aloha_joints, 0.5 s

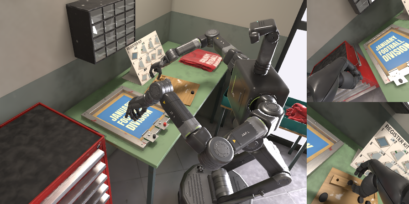R joints 109 76 -121 105 53 -59 75, 484 -459 104, 0 0 -100, 85 -52 -1, 27, tips 15 26 124, 23 67 125, 6 68 125, -10 40 66, -21 39 60. L joints 89 41 -65 93 74 -78 23, 562 160 275, 0 0 -100, -89 45 0, 0, tips 13 -49 121, 21 -45 123, 5 -50 125, -12 -51 122, -28 -88 110. Torso joints 285. Base. Camera 515 948 975, -1 -79 -61, -100 -2 5
[1.551, 0.723, -1.137, 1.627, 1.287, -1.363, 0.399, 0.00, 0.013, -0.049, 0.121, 0.021, -0.045, 0.123, 0.005, -0.050, 0.125, -0.012, -0.051, 0.122, -0.028, -0.088, 0.110, 1.908, 1.320, -2.116, 1.829, 0.932, -1.037, 1.301, 0.28, 0.015, 0.026, 0.124, 0.023, 0.067, 0.125, 0.006, 0.068, 0.125, -0.010, 0.040, 0.066, -0.021, 0.039, 0.060, 0.285, 0.000, 0.000, 0.000]

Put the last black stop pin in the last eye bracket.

[1.551, 0.724, -1.136, 1.623, 1.290, -1.364, 0.392, 0.01, 0.021, -0.082, 0.098, 0.019, -0.027, 0.113, 0.005, -0.038, 0.118, -0.012, -0.051, 0.122, -0.027, -0.087, 0.110, 1.909, 1.328, -2.115, 1.841, 0.926, -1.042, 1.303, 0.28, 0.015, 0.026, 0.124, 0.023, 0.067, 0.125, 0.006, 0.068, 0.125, -0.010, 0.040, 0.067, -0.021, 0.039, 0.059, 0.285, 0.000, 0.000, 0.000]
